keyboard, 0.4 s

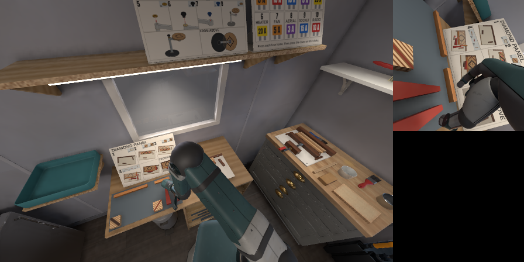R -173 855 352, 0 95 32, -89 -15 43, 41, tips 15 8 124, 15 85 125, 6 43 74. Base. Camera 942, 0 70 71, 100 0 0

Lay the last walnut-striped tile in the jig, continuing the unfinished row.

> a79 s48 i2 q13 l3
